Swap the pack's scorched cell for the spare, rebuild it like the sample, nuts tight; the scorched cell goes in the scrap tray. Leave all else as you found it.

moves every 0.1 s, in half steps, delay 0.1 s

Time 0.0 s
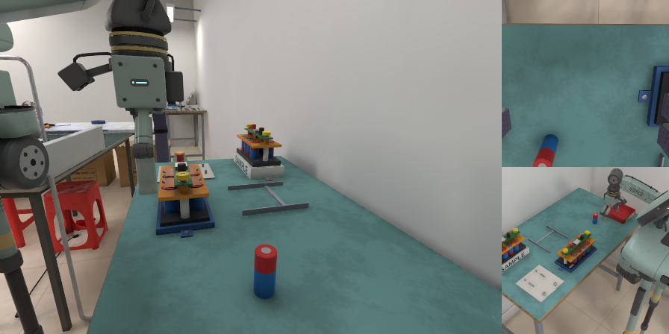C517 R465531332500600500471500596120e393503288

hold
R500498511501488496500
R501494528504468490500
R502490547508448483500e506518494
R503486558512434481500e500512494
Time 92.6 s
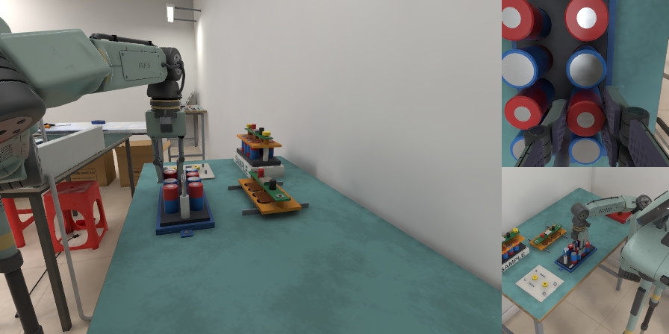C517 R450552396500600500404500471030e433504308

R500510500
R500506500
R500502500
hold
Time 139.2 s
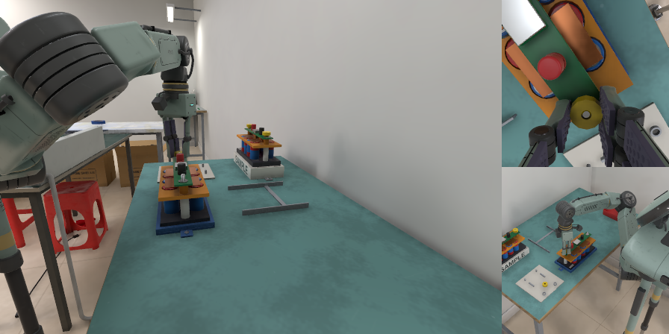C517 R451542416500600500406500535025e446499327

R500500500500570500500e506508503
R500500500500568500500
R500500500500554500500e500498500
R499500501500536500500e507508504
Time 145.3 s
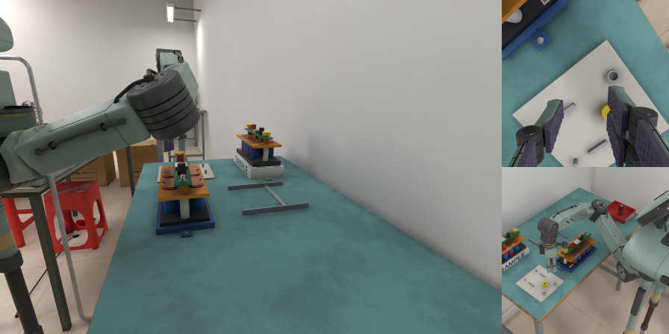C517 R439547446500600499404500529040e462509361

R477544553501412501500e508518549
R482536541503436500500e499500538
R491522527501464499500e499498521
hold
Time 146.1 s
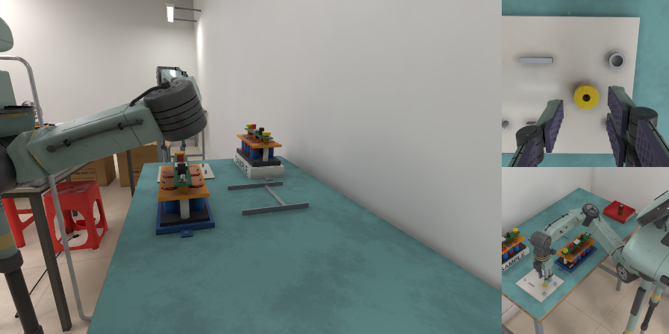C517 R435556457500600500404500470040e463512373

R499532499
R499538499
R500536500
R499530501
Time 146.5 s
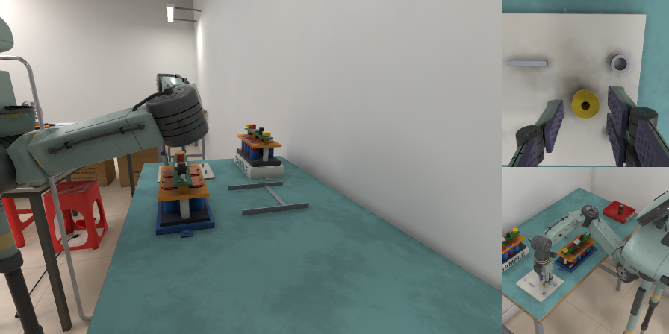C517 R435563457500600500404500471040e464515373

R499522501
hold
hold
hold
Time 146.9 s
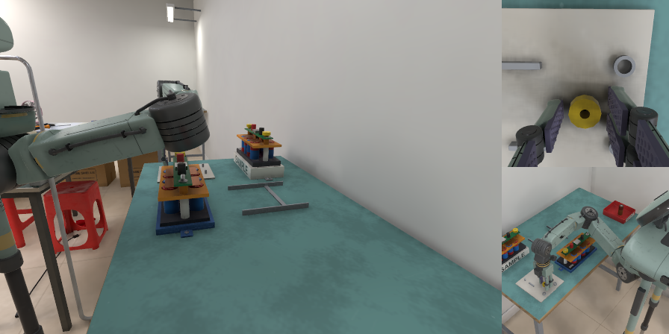C517 R435566457500600500404500471040e465518373

R501500499500500500481
hold
R500500500
hold
hold
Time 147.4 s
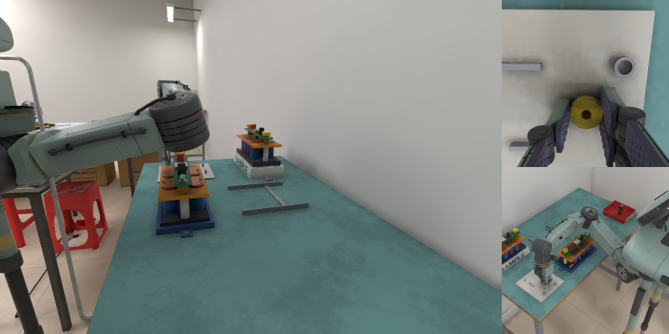C517 R435566457500600500404500471026e465518373

hold
R500500500500500500494
hold
hold
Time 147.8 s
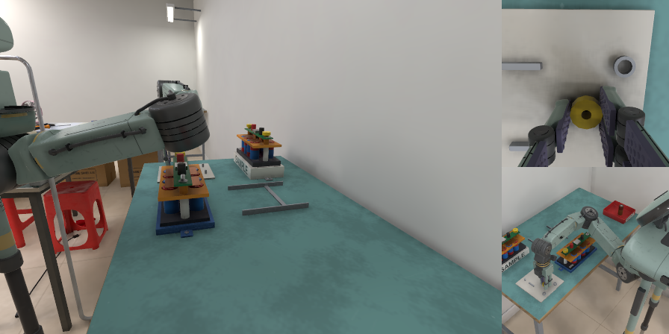C517 R435566457500600500404500471025e465518373

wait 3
R500482500500496500500e497486497
R501460496500488500500e496480493
R507438479500470500500e495482482
R513428460500454500500e495482465
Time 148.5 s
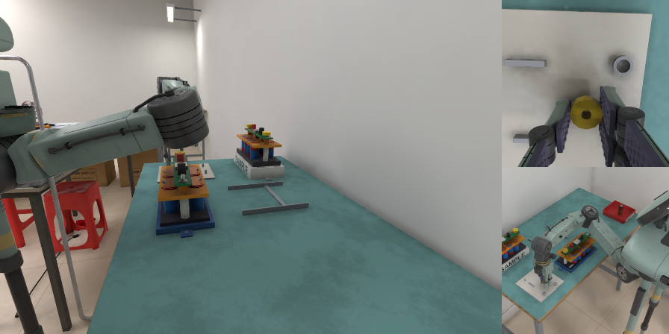C517 R435562457500600500406500467025e464516372

R521424440500444500500e487464441
R527424429500440500500e486470431
R527428423499438501500e483474431
R528430422499436501500e479474427
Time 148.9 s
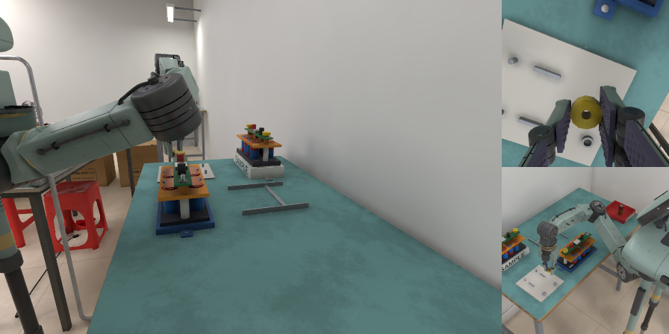C517 R439547445500600501424501434025e462510361

R529438415499436499500e471470417
R532450409499436499500e468480412
R535468400497436500500e460484403
R537484397497436500500e450486396
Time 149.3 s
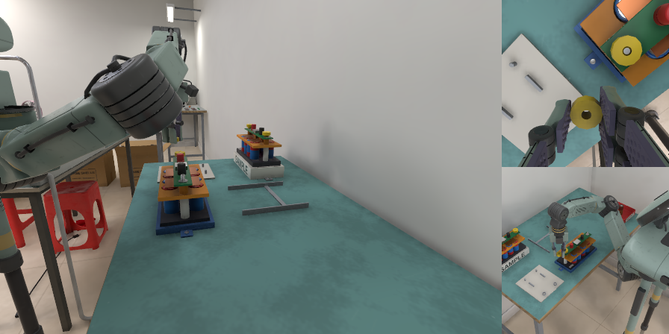C517 R445534427500600501462501408025e457505344

R537496397499438501500e444492396
R536500396499436501500e439496402
R536502396500436500500e433498408
R536500396499436499500e429498415
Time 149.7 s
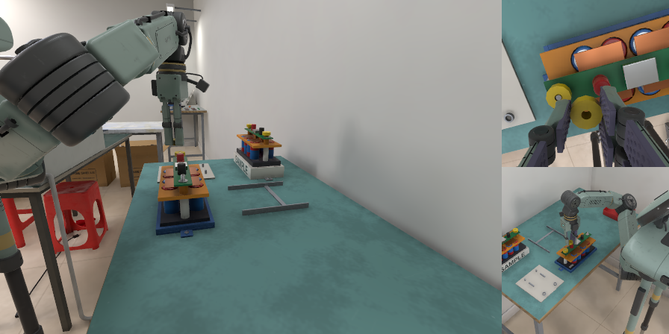C517 R453532406499600500507501400025e445504322

R536500396499436499500e428498425
R536500399499436499500e438510438
R533506407500442500500e447516449
R529514420499450501500e462526458
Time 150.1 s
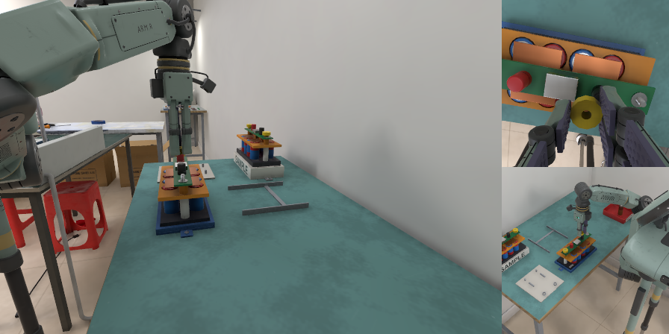C517 R460532384500600501551501414025e431505305

R519522446497464500500e480528472
R511526471499476499500e486516483
R505520489e489502492
hold
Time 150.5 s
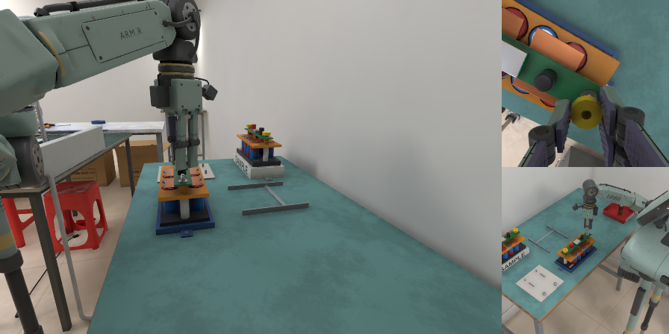C517 R465536371500600500573500431025e425510298

hold
R499500501
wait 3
R500502500
R497504500
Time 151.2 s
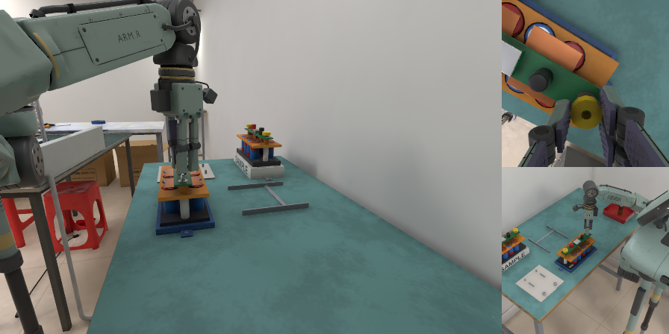C517 R465537371500600500573500432025e424510298

R497508500
R499510499
R500510500
R500510500
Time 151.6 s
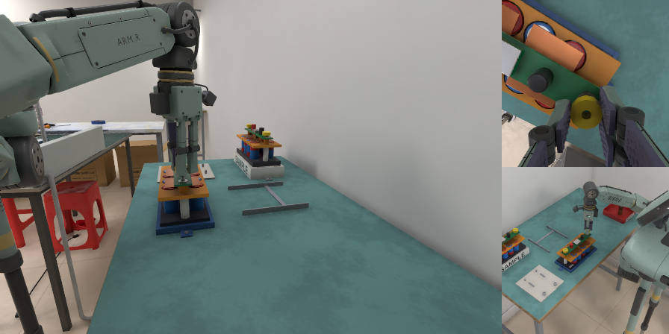C517 R465538371500600500573500432025e424511298

R500512500
R500512500
R500508500
hold
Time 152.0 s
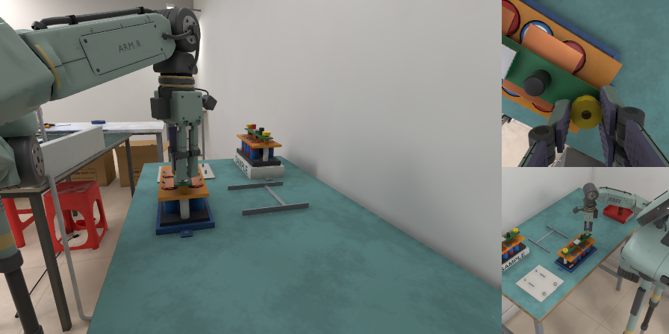C517 R465540371500600500573500432025e424512297

hold
R500502500500548500500e482474499
R500502500500596500500e462446499
R500502500500618500500e455434504
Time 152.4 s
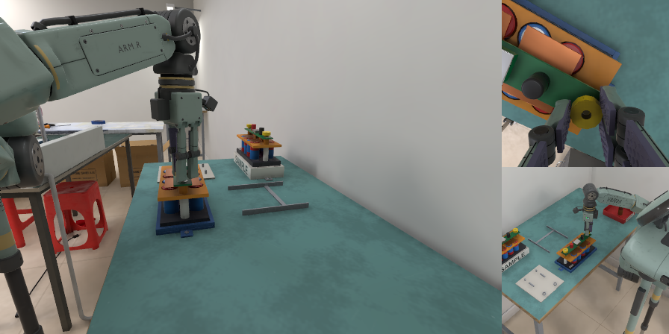C517 R465541371500600500564500423025e423510297

R500504500500620500500e472460503
R499504499500622500500e487484502
R499504499500622500500e497498500
R497504500500622500500e500502500
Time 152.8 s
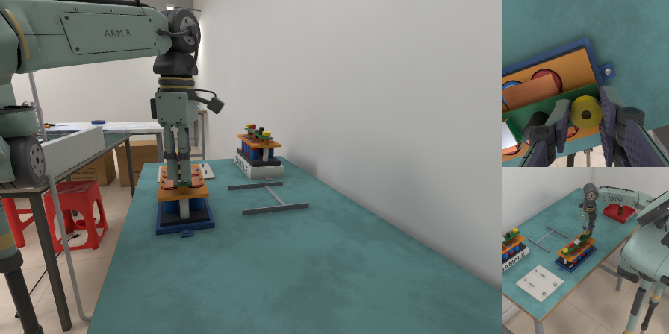C517 R465541371500600500483500401025e417502298

R497504500500622500500e503504500
R497504500501620501500e503504500
R497504500501620501500e504508498
R497504500500618500500e497498500
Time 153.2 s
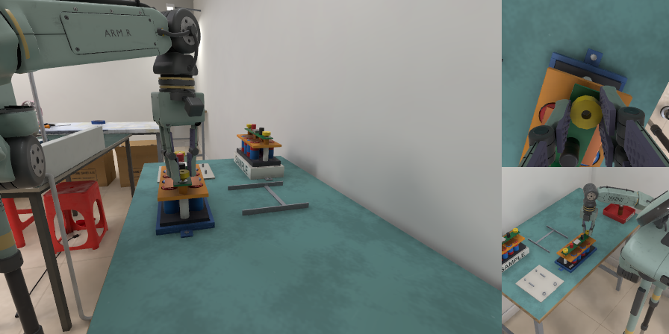C517 R465541371500600500413500451025e417502297

R499504501500620500500e497498500
R499504501500620500500e501504499
R499504501500622500500e504506498
R499504501500622500500e501504499
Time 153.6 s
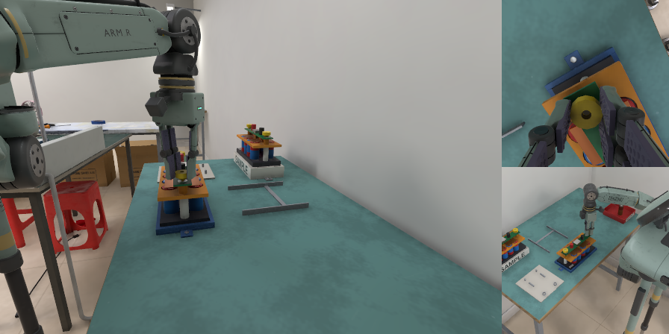C517 R465541371500600500406500534025e417502298

R499504501500622500500e497498500
R499504501500622500500e499500499
R499504501500618500500e504506498
R499504501500618500500e501502499
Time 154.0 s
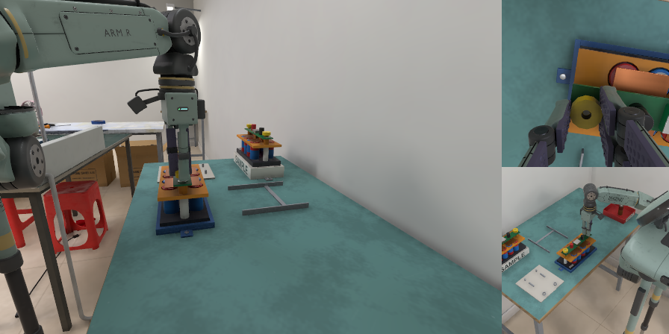C517 R465541371500600500467500594025e416502298

R500504503500620500500e500500500
R500504503500620500500e499498501
R500504503500618500500e500500500
R500504503500620500500e504506498
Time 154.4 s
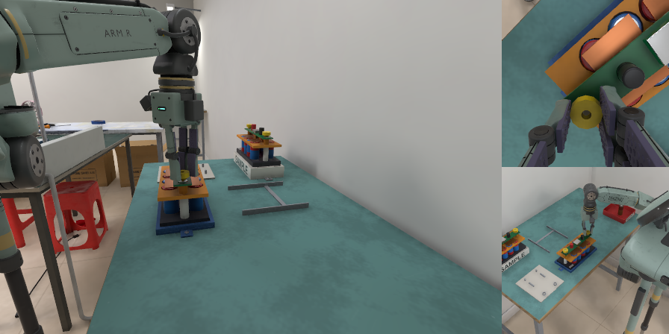C517 R465541371500600500551500586025e416501298

R500504503500622500500e501502499
R501504501500618500500e500500500
R501504501500614500500e493490502
R501504501500574500500
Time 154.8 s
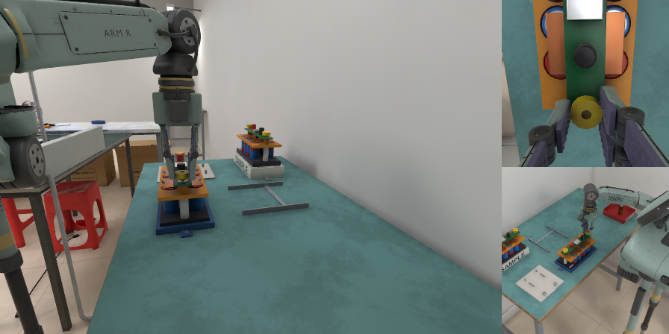C517 R464541371500600500599500517025e416501297

R501504501499528499500
hold
R500504500500500500500
R500500500
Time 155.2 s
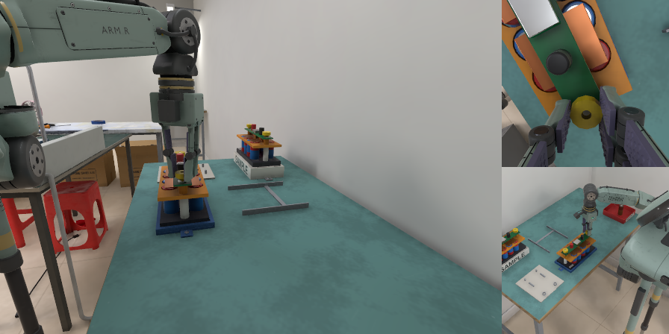C517 R464541371500600500599500483025e415499298

hold
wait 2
R500502500500450500510
R500502500500402500509
R501502501500382500500e528540497
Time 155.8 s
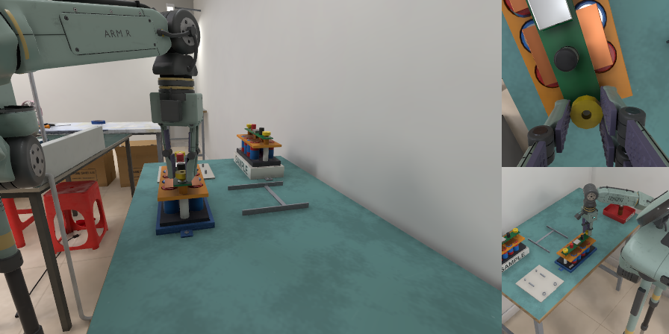C517 R464541371500600500600500507028e417502297

R503502500500378500500e514518500
R501500499500378500500e503504500
R500500500500380500500e500500500
R500500500500380500500e497496500
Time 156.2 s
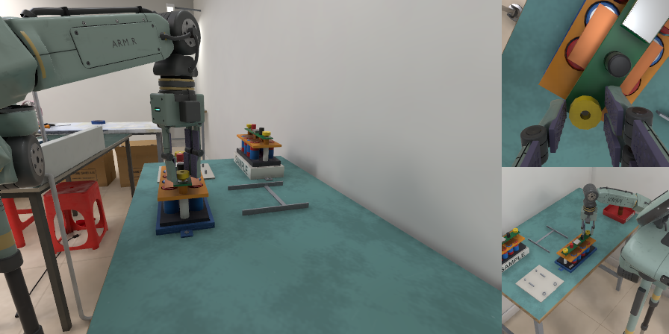C517 R465541371500600500558500581034e421508297

R500500500500380500500e503504500
R500500500500380500500e501502501
R500500500500380500500e499498501
R500500500500378500500e497496500
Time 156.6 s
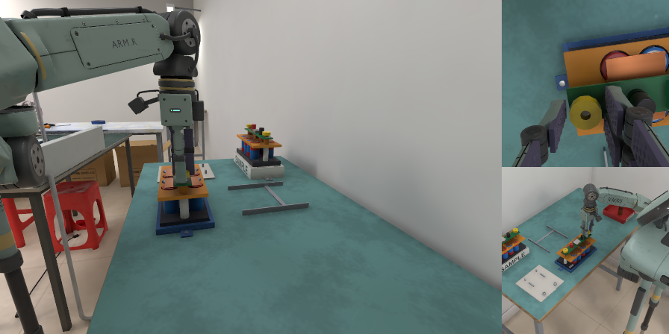C517 R465541371500600500475500597034e421508297

R500500500500378500500e503504500
R500500500500380500500e503502500
R500500500500382500500e500500500
R500500500500380500500e497496500
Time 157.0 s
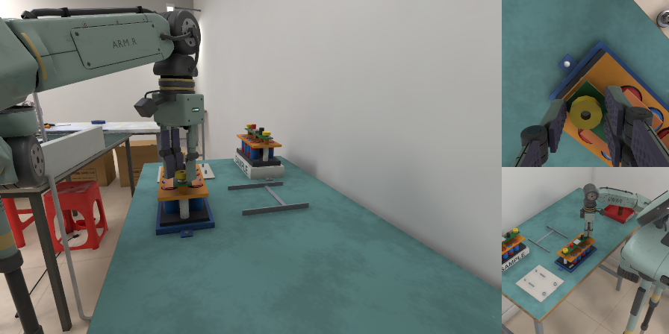C517 R465541371500600500409500542034e421508297

R500500500500378500500e496492502
R500500500500380500500e501500501
R500500500500382500500e503504500
R500500500500380500500e500500500
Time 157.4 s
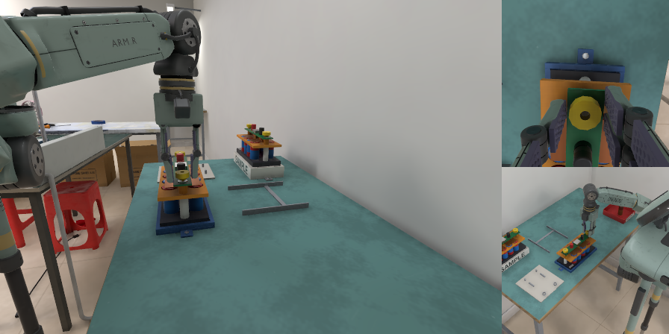C517 R465541371500600500410500457034e420508297

R500500500500380500500e497494500
R500502500500380500500e501504499
R500500500500380500500e503504500
R500500500500380500500e500500500
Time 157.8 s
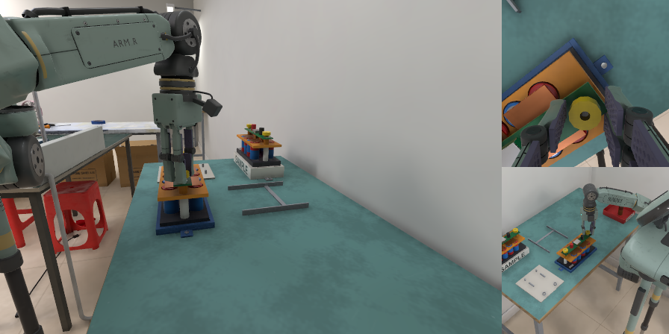C517 R465541371500600500476500403034e421508297

R500500500500380500500e503504500
R500500500500382500500e506508500
R500500500500394500486e514522500
R500500500500474500500e499500499
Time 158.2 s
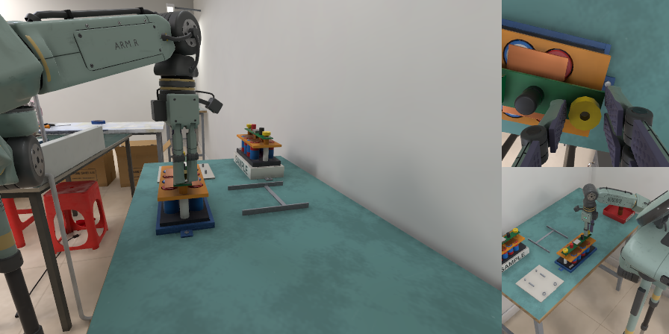C517 R465541371500600500558500419034e421509297

R500502500500566500500e475464501
R500500500500612500500e458438504
R500500500500622500500e472460503
R500500500500622500500e493492499
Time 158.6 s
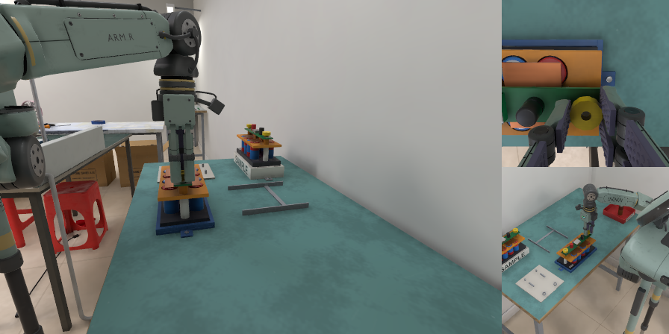C517 R465542371500600500519500402025e418504297

R500500500500622500500e497496500
R499500499500622500500e497496500
R499500499500622500500e499500499
R499500499500620500500e500502500
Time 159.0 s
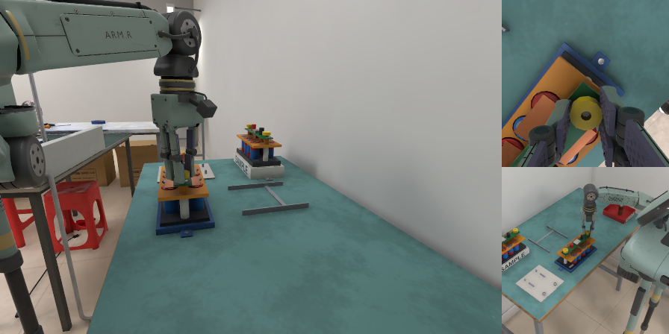C517 R465542371500600500435500424025e416502297

R499500499500618500500e503506500
R499500499500620500500e497498500
R499500499500620500500e497496500
R499500499500620500500e503504500
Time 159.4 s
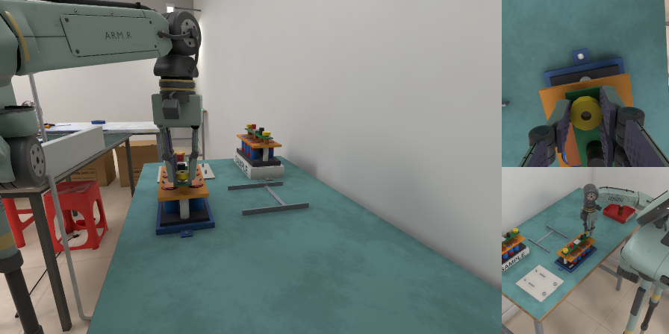C517 R465542371500600500400500501025e416502297

R499500499500620500500e501502501
R499500501500620500500e501500501
R499500501500620500500e499496501
R499500501500622500500e500498500
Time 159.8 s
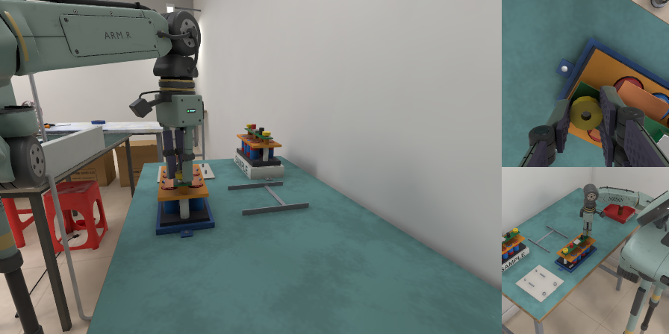C517 R465542371500600500437500578025e416502297

R499500501500620500500e503504500
R500500500500622500500e501502501
R500500500500622500500e501500501
R499500501500620500500e499496501
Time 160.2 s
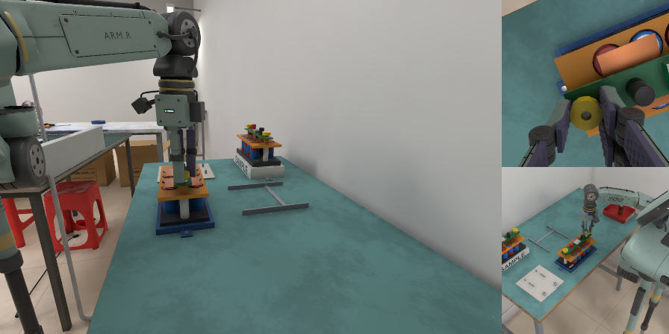C517 R465542371500600500521500598025e416502297

R500500500500618500500e501498501
R500500500500618500500e506506500
R501500501500620500500e501498501
R501500501500622500500e499496501
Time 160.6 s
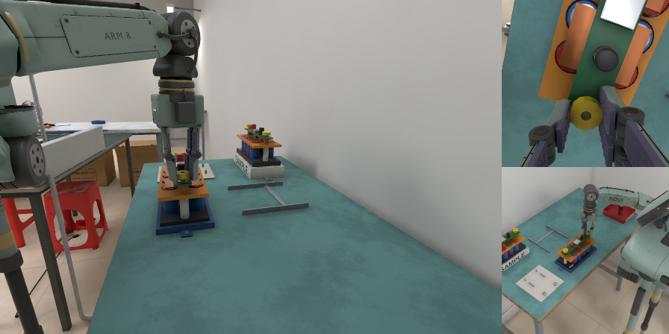C517 R465542371500600500588500547025e417502297

R500500500500612500500e494490503
R500500500500574500500
hold
R500500500500504500500
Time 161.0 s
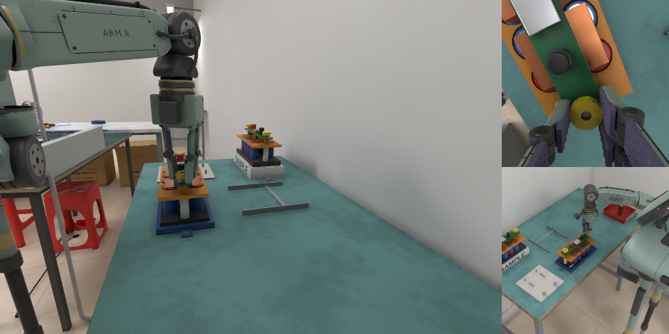C517 R465542371500600500599500485025e415500298

hold
R500500500500492500510
R500500500500450500509
R500500500500406500500
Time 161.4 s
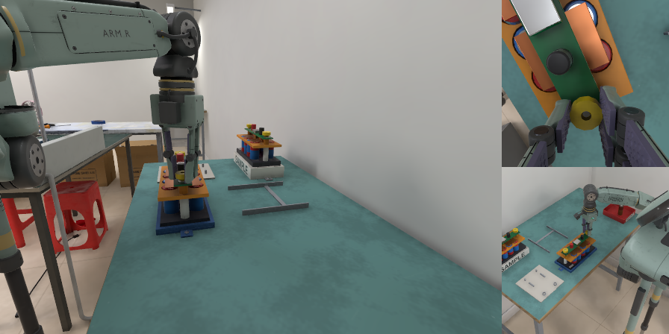C517 R465542371500600500600500491027e415500298

R500500500500386500500e527538498
R500500500500382500500e513516501
R500498500500382500500e504504501
R501500501500382500500e500496503
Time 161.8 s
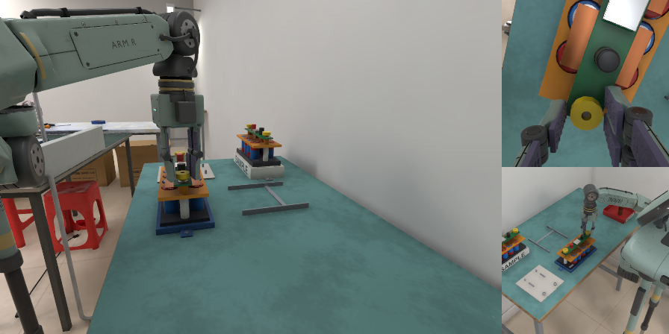C517 R465542371500600500574500568034e420508297

R500500500500382500500e496492502
R500500500500380500500e503504500
R500500500500376500500e503504500
R500500500500380500500e500500500
